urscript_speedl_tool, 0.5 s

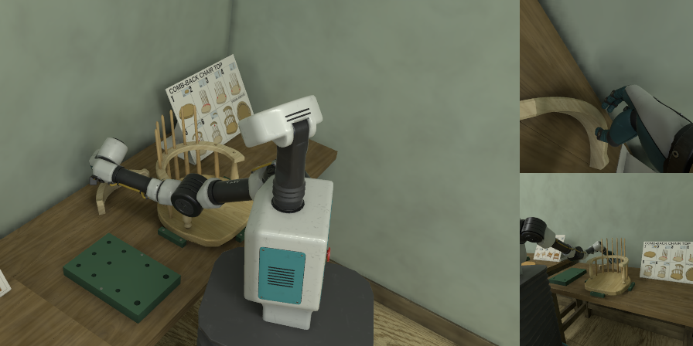R -370 1177 1490, 27 87 42, -87 4 49, 40, tips 15 20 124, 24 74 126, 6 75 126, -10 40 66, -21 39 60. Base. Camera 1244, 7 60 80, 99 -12 0

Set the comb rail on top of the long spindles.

speedl(in_tool([0.021, 0.000, 0.038, 0.00, 0.00, 0.00]), a=5)
rq_move(184)
set_thumb([0.000, 0.010, 0.000])
set_index([0.000, -0.018, 0.000])
set_middle([0.000, -0.018, 0.000])
set_ring([0.000, 0.000, 0.000])
set_little([0.000, 0.000, 0.000])
set_base([0.000, 0.000, 0.000])
